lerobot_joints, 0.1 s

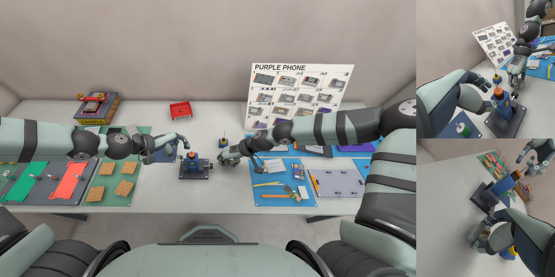R joints 112 37 41 117 14 -6 -93, 410 -83 30, -3 0 -100, 20 98 -1, 37, tips 13 13 105, 20 63 105, 5 63 105, -8 37 47. L joints 141 44 13 136 -12 7 -40, 397 85 151, -14 -54 -83, -89 43 -13, 27, tips 13 -20 104, 20 -60 105, 5 -59 105, -8 -34 55. Torso joints 749. Base. Head 0 55. Camera 127 0 621, 57 0 -82, 0 -100 0
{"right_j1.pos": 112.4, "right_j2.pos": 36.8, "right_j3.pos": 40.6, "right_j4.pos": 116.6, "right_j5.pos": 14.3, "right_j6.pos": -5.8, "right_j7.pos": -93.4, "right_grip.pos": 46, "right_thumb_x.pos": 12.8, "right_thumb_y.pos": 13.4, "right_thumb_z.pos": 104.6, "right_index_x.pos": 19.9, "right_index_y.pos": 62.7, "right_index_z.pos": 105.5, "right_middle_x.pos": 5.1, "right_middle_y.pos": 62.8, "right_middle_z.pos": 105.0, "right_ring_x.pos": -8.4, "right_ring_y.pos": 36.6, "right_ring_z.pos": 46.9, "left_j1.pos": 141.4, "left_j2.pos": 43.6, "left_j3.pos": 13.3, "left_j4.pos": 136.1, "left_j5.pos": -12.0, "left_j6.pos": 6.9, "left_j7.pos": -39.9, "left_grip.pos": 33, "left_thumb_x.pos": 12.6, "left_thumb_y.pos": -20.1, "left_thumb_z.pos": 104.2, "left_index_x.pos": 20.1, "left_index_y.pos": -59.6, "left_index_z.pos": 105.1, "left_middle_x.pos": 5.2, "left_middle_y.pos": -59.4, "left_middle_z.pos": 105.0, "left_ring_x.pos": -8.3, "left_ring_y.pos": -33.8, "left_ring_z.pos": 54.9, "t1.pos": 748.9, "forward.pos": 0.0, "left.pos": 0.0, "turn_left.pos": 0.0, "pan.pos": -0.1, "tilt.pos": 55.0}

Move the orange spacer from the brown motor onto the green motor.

{"right_j1.pos": 111.9, "right_j2.pos": 36.8, "right_j3.pos": 40.2, "right_j4.pos": 116.2, "right_j5.pos": 14.0, "right_j6.pos": -5.7, "right_j7.pos": -93.7, "right_grip.pos": 27, "right_thumb_x.pos": 14.7, "right_thumb_y.pos": 34.1, "right_thumb_z.pos": 100.6, "right_index_x.pos": 19.1, "right_index_y.pos": 52.9, "right_index_z.pos": 103.6, "right_middle_x.pos": 4.7, "right_middle_y.pos": 54.2, "right_middle_z.pos": 102.4, "right_ring_x.pos": -8.3, "right_ring_y.pos": 36.6, "right_ring_z.pos": 46.5, "left_j1.pos": 143.6, "left_j2.pos": 37.1, "left_j3.pos": 15.7, "left_j4.pos": 136.5, "left_j5.pos": -8.5, "left_j6.pos": 8.7, "left_j7.pos": -39.9, "left_grip.pos": 34, "left_thumb_x.pos": 12.7, "left_thumb_y.pos": -19.1, "left_thumb_z.pos": 104.3, "left_index_x.pos": 20.2, "left_index_y.pos": -59.3, "left_index_z.pos": 105.1, "left_middle_x.pos": 5.2, "left_middle_y.pos": -59.6, "left_middle_z.pos": 105.1, "left_ring_x.pos": -8.3, "left_ring_y.pos": -33.8, "left_ring_z.pos": 55.8, "t1.pos": 749.0, "forward.pos": 0.0, "left.pos": 0.0, "turn_left.pos": 0.0, "pan.pos": 0.0, "tilt.pos": 55.0}
